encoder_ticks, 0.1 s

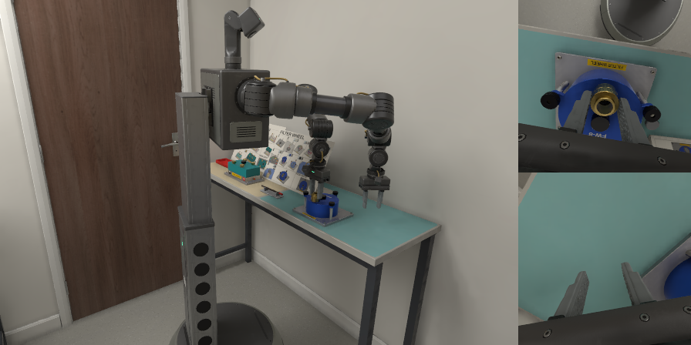R joints 87 22 -120 78 -59 3 76, 569 -236 90, -1 -1 -100, -95 31 0, 47. L joints 86 -18 -117 87 -64 -2 -152, 388 -91 105, 0 0 -100, -22 98 0, 37. Torso joints 907. Base. Camera -313 -1297 639, 33 89 -30, 94 -34 1
3034,2302,679,2936,1379,2085,2909,47,3027,1841,713,3034,1321,2020,317,37,907,0,0,2048

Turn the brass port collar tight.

3033,2301,679,2936,1379,2085,2909,47,2987,1859,766,3021,1266,1983,639,52,907,0,0,2048
